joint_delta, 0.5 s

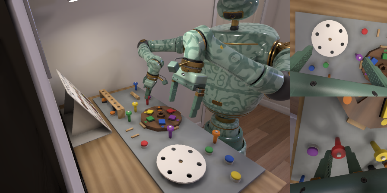R joints 93 70 -97 135 105 -114 -14, 380 -330 81, 11 -25 -96, 89 46 -1, 29. L joints 92 13 -55 78 120 -142 -88, 591 72 255, 22 -7 -97, -31 -95 0, 110. Torso joints 284. Base. Camera 1019 376 550, -59 -67 -45, -73 68 -5

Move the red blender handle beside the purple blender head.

R497501500503490503501513
